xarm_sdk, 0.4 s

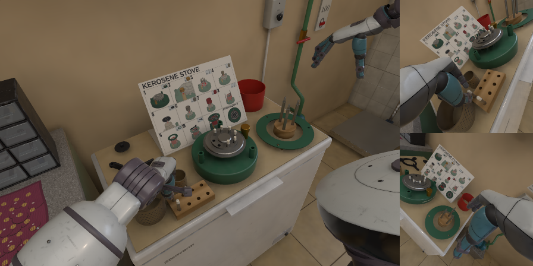R 594 -438 324, -1 0 -100, 94 34 -1, 119, tips 21 -14 152, 30 130 154, 6 130 155. L 590 206 105, 8 -4 -100, -86 50 -9, 7, tips 22 -38 153, 24 -78 155, 9 -54 93. Camera 143 308 720, 68 -33 -66, -48 -88 -5
right.set_servo_cartesian([594.1, -437.8, 323.6, -179.6, 0.0, 110.2])
right.set_gripper_position(850)
right.move_thumb(21.3, -13.6, 151.9)
right.move_index(30.0, 129.6, 153.6)
right.move_middle(5.7, 130.3, 154.5)
left.set_servo_cartesian([590.5, 206.3, 105.5, -174.9, 0.3, -120.1])
left.set_gripper_position(52)
left.move_thumb(21.8, -38.3, 153.3)
left.move_index(23.6, -77.8, 154.9)
left.move_middle(9.0, -54.1, 92.6)

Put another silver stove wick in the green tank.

right.set_servo_cartesian([594.8, -438.5, 322.9, -179.5, 0.0, 110.2])
right.move_thumb(21.2, -13.5, 151.9)
right.move_index(30.0, 129.5, 153.6)
left.set_servo_cartesian([591.4, 205.5, 92.4, -175.2, 0.4, -120.0])
left.set_gripper_position(51)
left.move_thumb(22.1, -37.9, 153.3)
left.move_index(23.6, -77.7, 154.9)
left.move_middle(9.0, -53.4, 92.5)
